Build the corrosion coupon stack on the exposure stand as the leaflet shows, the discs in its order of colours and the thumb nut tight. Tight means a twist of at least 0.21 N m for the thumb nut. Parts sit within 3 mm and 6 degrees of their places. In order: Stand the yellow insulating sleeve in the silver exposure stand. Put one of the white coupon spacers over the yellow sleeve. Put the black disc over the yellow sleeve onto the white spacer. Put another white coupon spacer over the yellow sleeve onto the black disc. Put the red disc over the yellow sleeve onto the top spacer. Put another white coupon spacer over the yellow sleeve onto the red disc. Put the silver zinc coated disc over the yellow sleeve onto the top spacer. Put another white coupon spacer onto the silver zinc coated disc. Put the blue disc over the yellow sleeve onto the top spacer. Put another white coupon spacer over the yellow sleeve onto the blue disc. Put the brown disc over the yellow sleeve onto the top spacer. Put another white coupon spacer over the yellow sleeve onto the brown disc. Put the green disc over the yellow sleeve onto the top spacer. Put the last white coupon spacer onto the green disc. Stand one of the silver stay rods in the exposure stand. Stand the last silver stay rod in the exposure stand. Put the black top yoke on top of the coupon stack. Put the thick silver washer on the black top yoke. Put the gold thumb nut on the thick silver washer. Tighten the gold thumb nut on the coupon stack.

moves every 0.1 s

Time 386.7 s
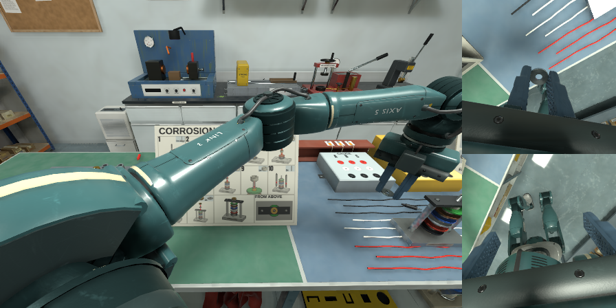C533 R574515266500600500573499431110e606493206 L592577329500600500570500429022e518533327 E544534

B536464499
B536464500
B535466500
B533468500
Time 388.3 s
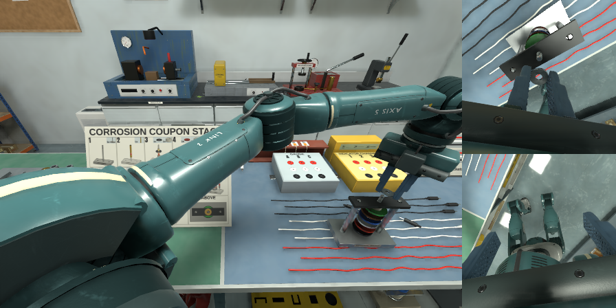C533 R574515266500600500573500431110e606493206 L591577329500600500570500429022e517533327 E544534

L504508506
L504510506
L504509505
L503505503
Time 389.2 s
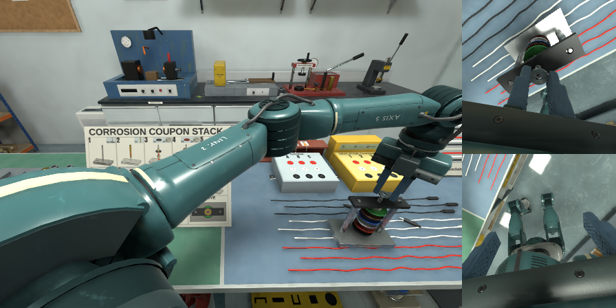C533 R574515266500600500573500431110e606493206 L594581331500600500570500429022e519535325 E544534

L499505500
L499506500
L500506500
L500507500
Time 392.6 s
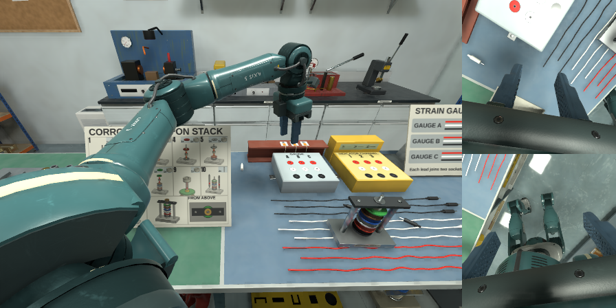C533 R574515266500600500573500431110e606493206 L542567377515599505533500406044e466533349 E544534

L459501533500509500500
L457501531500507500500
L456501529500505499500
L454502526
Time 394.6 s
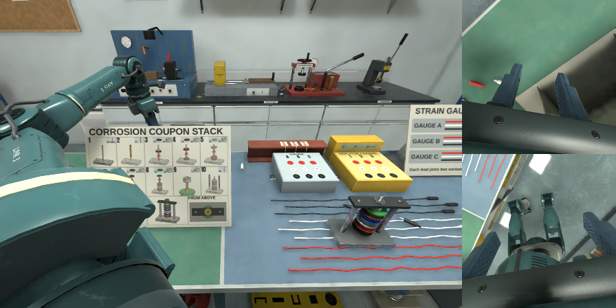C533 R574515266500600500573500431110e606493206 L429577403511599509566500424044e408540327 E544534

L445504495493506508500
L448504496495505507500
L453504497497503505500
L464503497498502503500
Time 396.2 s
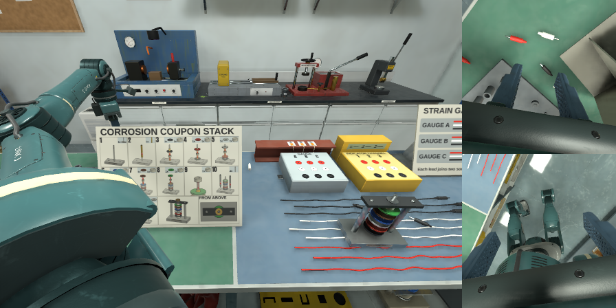C533 R574515266500600500573500431110e606493206 L399579400500600500559500420044e409540327 E544534

B473528500
B470530500
B467532500
B465534500
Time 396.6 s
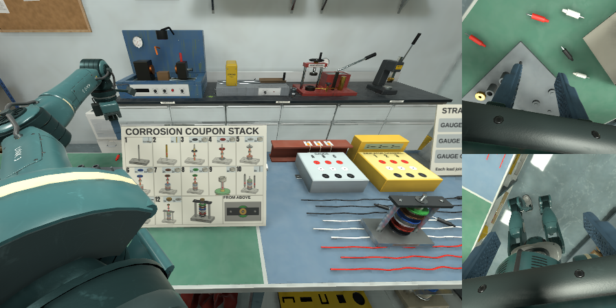C533 R574515266500600500573500431110e606493206 L399579400500600500559500420044e409540327 E544534

B464536500
B464537499
B464537499
B465536500
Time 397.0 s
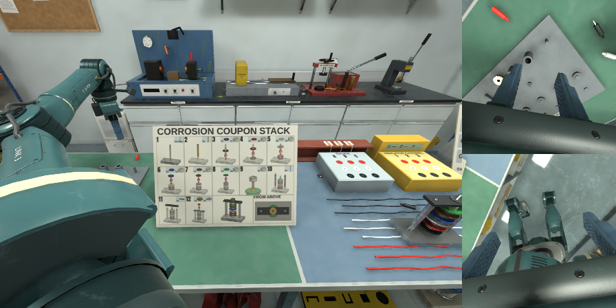C533 R574515266500600500573500431110e606493206 L399580400500600500559500420044e409540327 E544534

B466534500
B467532500
B470530500
B473527500
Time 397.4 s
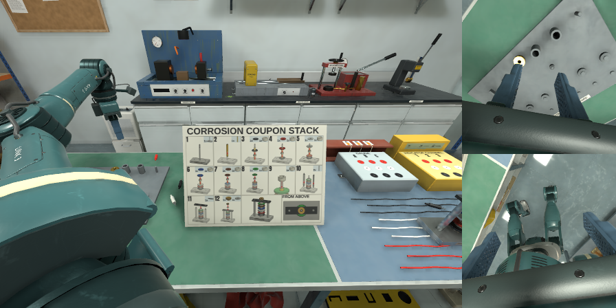C533 R574515266500600500573499431110e606493206 L399580400500600500559500420044e409540328 E544534

B476524500
B480520500
B485516500
B489511500
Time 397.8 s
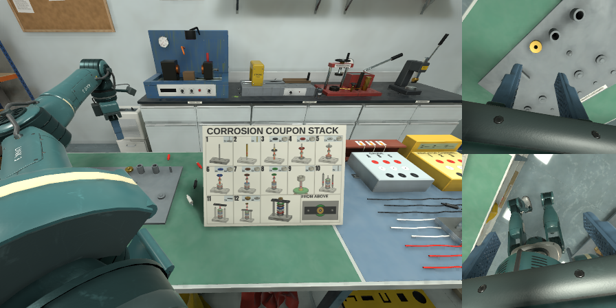C533 R574515266500600500573499431110e606493206 L399580400500600500559500420044e410540327 E544534

B494506500
hold
hold
hold
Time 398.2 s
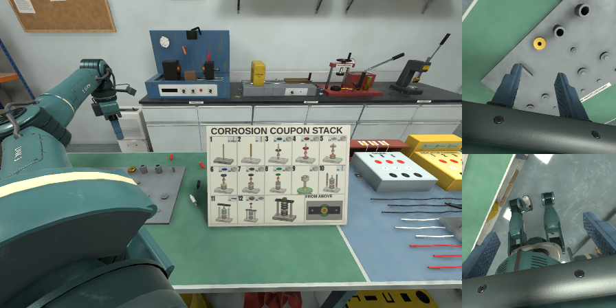C533 R574515266500600500573499431110e606493206 L399579400500600500559500420044e409540327 E544534

hold
hold
hold
L501508500
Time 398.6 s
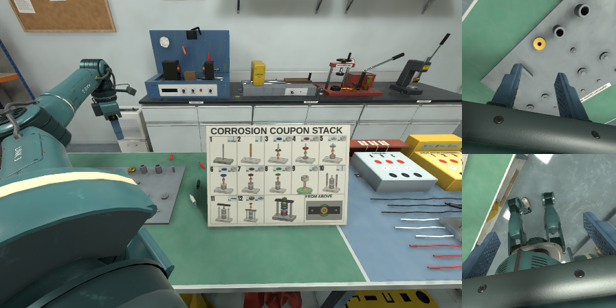C533 R574515266500600500573500431110e606493206 L399580400500600500559500420044e409540327 E544534

L501519500
L500531500
L501540500
L502545500
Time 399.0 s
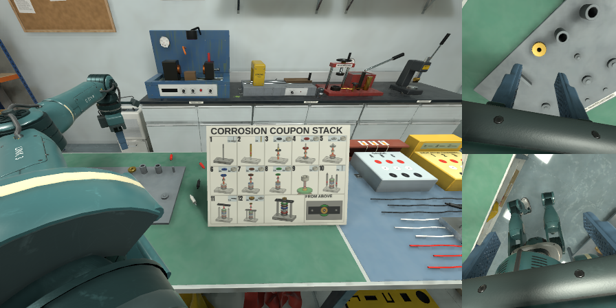C533 R574515266500600500573500431110e606493206 L400592400500600500559500420044e408540326 E544534

L502544500
L501534500
L500521500
L500510499
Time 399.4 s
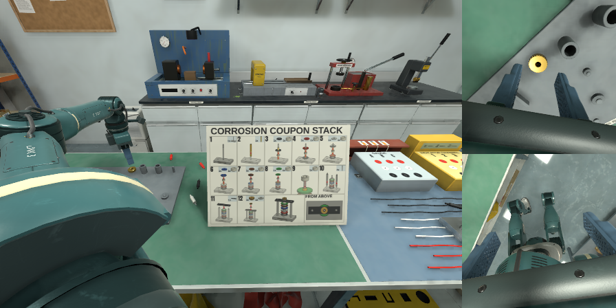C533 R574515266500600500573500431110e606493206 L400608401500600500560500420044e408542327 E544534

hold
L500500500
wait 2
L499505500
L498511500
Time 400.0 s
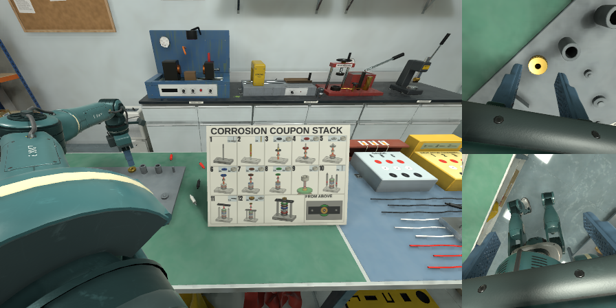C533 R574515266500600500573500431110e606493206 L400609400500600500559500420044e409542327 E544534

L498517500
L499520500
L499518500
L500513500
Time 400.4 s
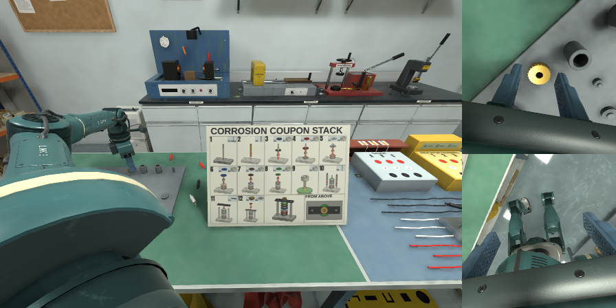C533 R574515266500600500573500431110e606493206 L400617400500600500559500420044e410543328 E544534

L500507500
hold
hold
L500499500500500500476
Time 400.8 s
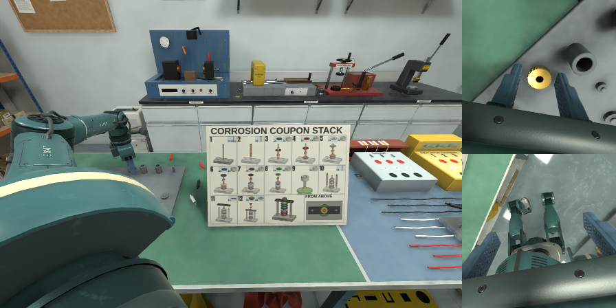C533 R574515266500600500573500431110e606493206 L400619401500600500559500420044e411544329 E544534

hold
L500500500
hold
hold
hold
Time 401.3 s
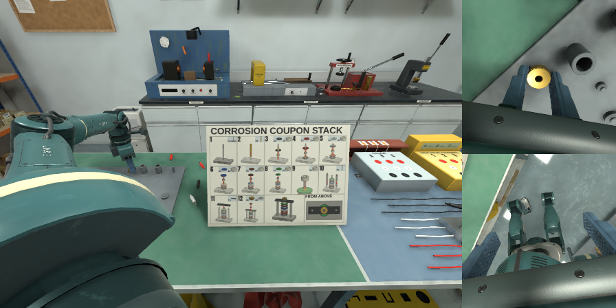C533 R574515266500600500573500431110e606493206 L400619401500600500559500420029e411544329 E544534

L500492500
L500481500
L501467500
L505458498500498500500
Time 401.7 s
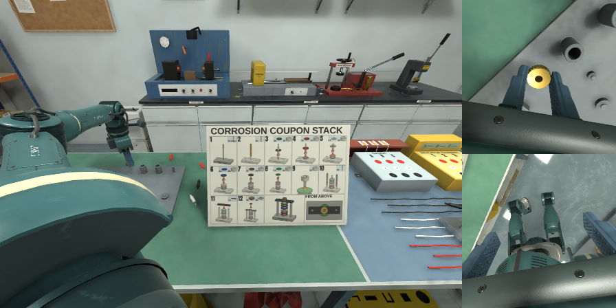C533 R574515266500600500573499431110e606493206 L400608400500600500560500420029e409542327 E544534

L513455494500495500500
L523456489499493500500
L531461483499490500500e487497486
L536468479500489500500e487500485
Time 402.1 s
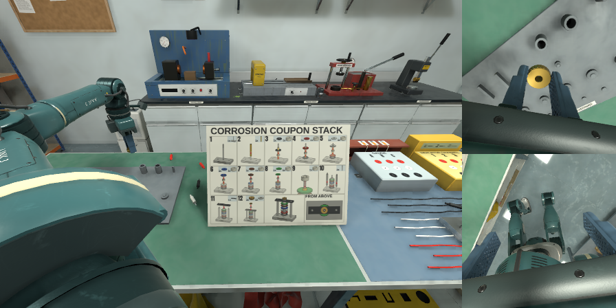C533 R574515266500600500573499431110e606493206 L411590395500600500569500428029e403539321 E544534

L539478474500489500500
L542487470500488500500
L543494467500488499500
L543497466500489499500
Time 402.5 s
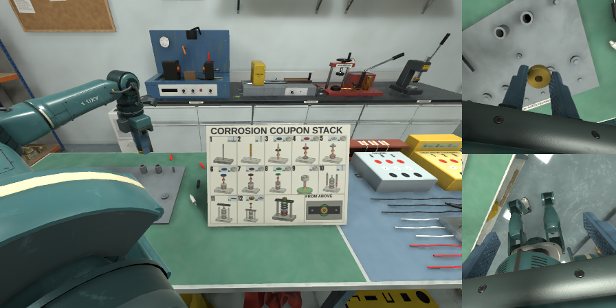C533 R574515266500600500573499431110e606493206 L429584381500600502581501441029e398538314 E544534

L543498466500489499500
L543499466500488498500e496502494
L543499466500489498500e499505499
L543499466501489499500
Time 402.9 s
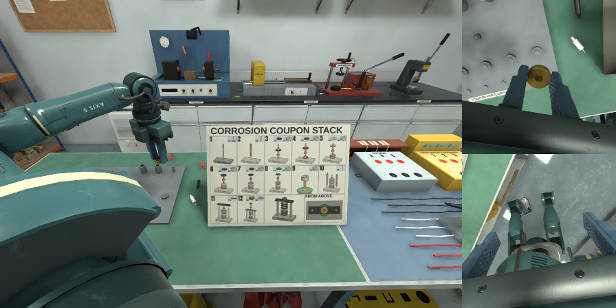C533 R574515266500600500573499431110e606493206 L448583367501600503590501456028e396539311 E544534

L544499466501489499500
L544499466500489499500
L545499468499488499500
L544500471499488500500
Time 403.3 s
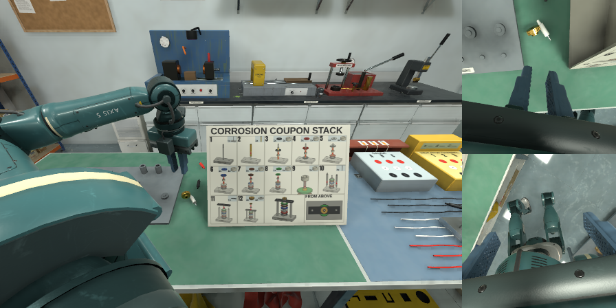C533 R574515266500600500573499431110e606493206 L468582353501600504596500473020e400539316 E544534

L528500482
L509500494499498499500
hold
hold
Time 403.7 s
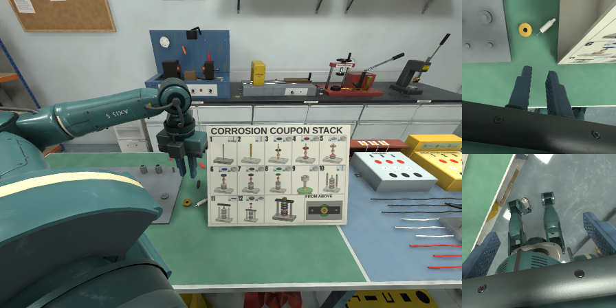C533 R574515266500600500573499431110e606493206 L472582350501600504597500477020e403539320 E544534

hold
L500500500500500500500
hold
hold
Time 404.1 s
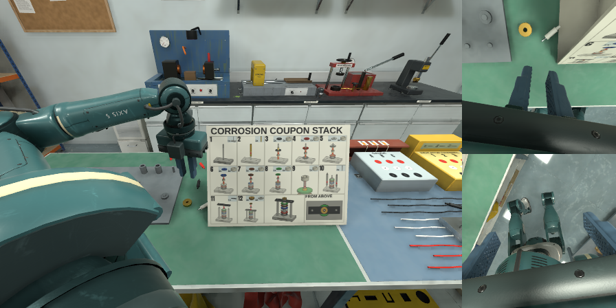C533 R574515266500600500573500431110e606493206 L472582350501600504597500477020e403539320 E544534

hold
hold
L498503503500498500518
L495507507499495500500
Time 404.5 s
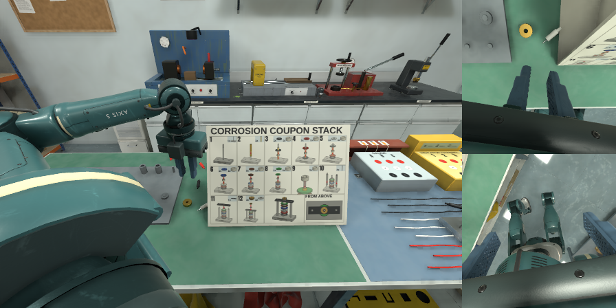C533 R574515266500600500573500431110e606493206 L471583351501600504598500479027e402539320 E544534

L491512511499491501500
L489516514499488501500
L488519515498488500500
L489522514498489500500
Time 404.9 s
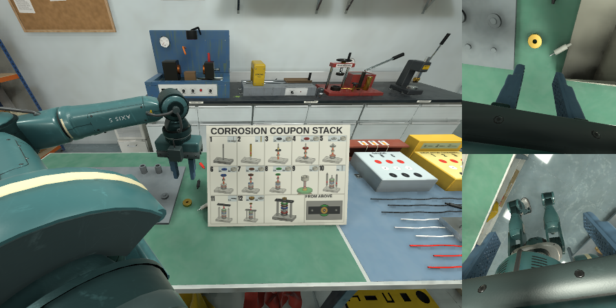C533 R574515266500600500573500431110e606493206 L467590357500600500600500496038e402539319 E544534

L492528510499491500500
L495534506500495500500
L497536503500498500500
L499534501
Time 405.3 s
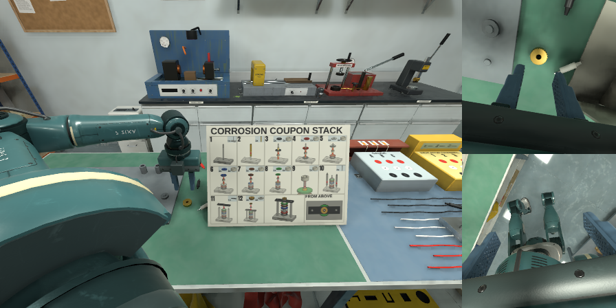C533 R574515266500600500573500431110e606493206 L465605359500600500600500503038e402538319 E544534

L500527500
L500518499
L500509499
hold
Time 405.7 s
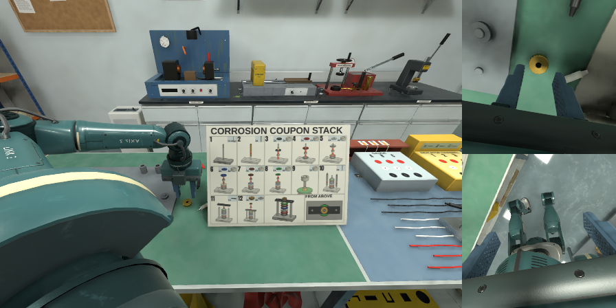C533 R574515266500600500573500431110e606493206 L465612359500600500600500503038e403539320 E544534

hold
hold
L500504501
L500510501
L500515501
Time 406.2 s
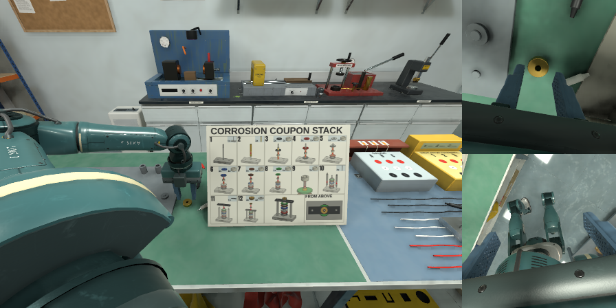C533 R574515266500600500573500431110e606493206 L465615359500600500600500503038e403539321 E544534

L499517501
L499515500
L500511500
L500506500
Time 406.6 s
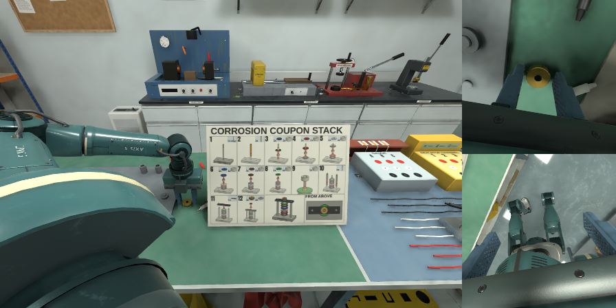C533 R574515266500600500573500431110e606493206 L465621359500600500600500503038e405540323 E544534

L500502500
hold
L500500500500500500482
hold
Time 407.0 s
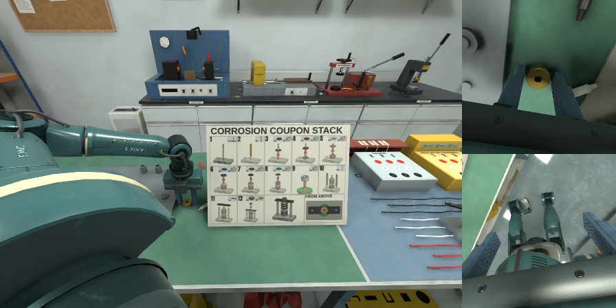C533 R574515266500600500573500431110e606493206 L465621359500600500600500503031e405540323 E544534

hold
hold
hold
hold
L500491500
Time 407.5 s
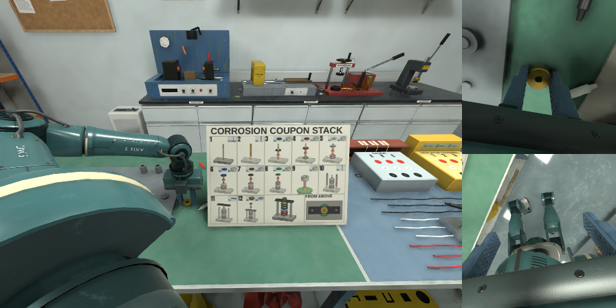C533 R574515266500600500573500431110e606493206 L465621359500600500600500503029e405540323 E544534

L499480500
L496467499
L495457498e489498487
L495451496500499500500
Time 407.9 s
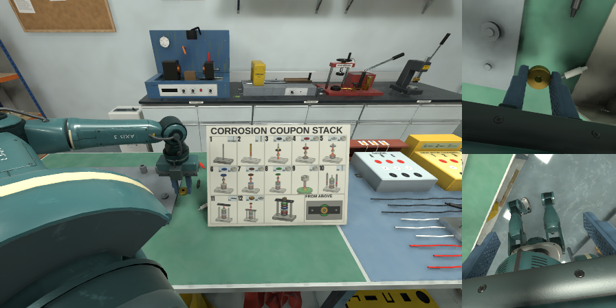C533 R574515266500600500573500431110e606493206 L463605359500600500600500503029e401538318 E544534

L497449493500498500500
L504453487500496501500
L511461481500495501500
L513475482500495500500
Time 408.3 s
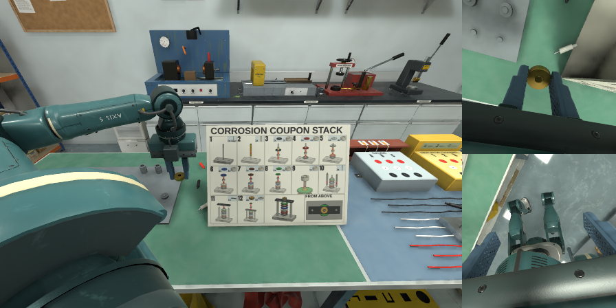C533 R574515266500600500573500431110e606493206 L465586352500600501600500509029e399537316 E544534

L513486485499495500500
L514490485499495500500
L518491485499495500500
L528491481498493500500
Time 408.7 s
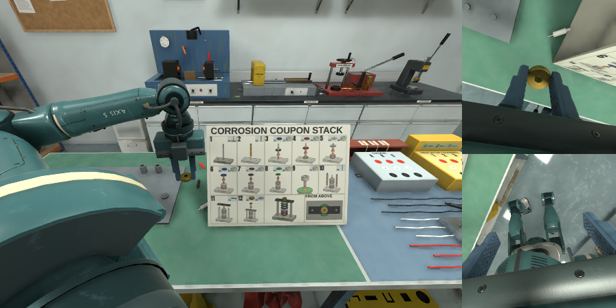C533 R574515266500600500573499431110e606493206 L473581345500600499599500517029e402538319 E544534

L539491479496490499500
L548496482494489498500
L553501488492489498500
L555503492491489497500e544506533
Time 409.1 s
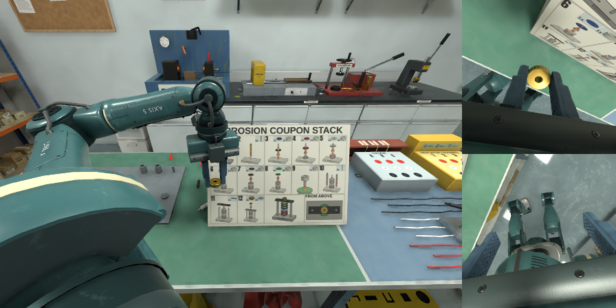C533 R574515266500600500573499431110e606493206 L494580338503599489594501533029e417542334 E544534

L555503493492490497500e543505527
L555502495495490497500e545505523
L555501497497490497500e546505519
L555499499498490498500e548503516
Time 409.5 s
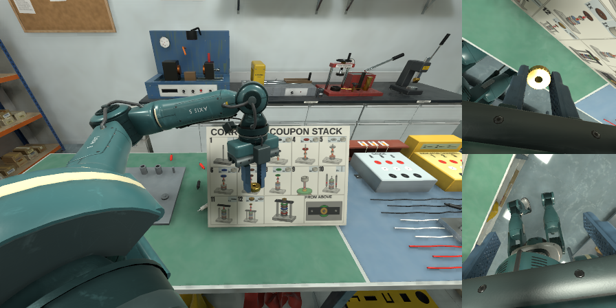C533 R574516266500600500573499431110e606493206 L519581336509598482588501547029e438545345 E544534

L555498500499490499500e551500513
L555496502501490500500
L555495502502490500500
L555495502502491500500
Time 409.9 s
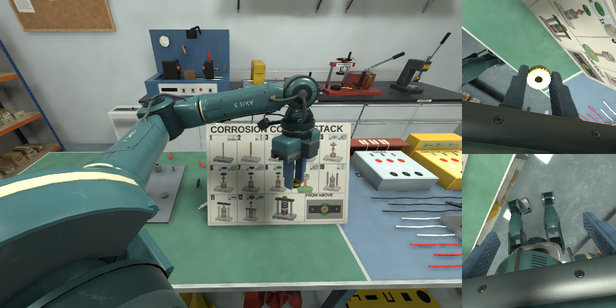C533 R574514266500600500573500431110e606492206 L543578337511598484580501560029e462542350 E544534

L554495500503493500500
L553494497505497502500
L552493494506502504500
L551492490507507504500
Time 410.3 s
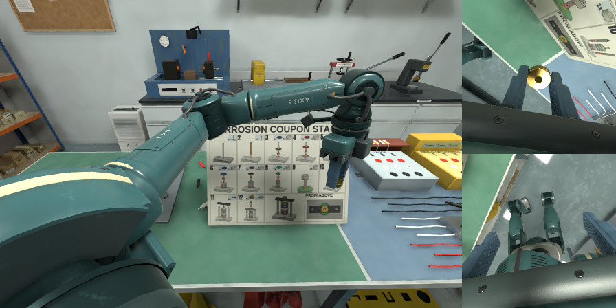C533 R574514266500600500573499431110e606492206 L567575334506599490579501561029e487538346 E544534

L549492487509510504500
L547494486508509504500
L544498486505507503500
L534501490503504501500
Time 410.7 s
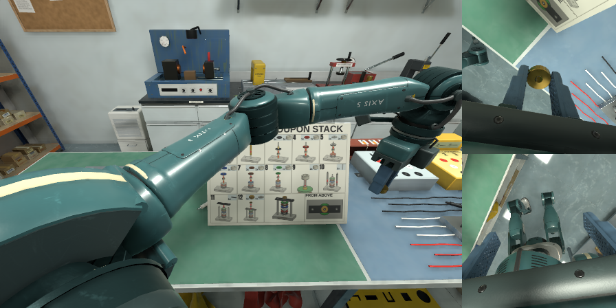C533 R574514266500600500573499431110e605492206 L587573328499600499586501551029e511533332 E544534

L523502494
L511501498
L503500500
hold
hold
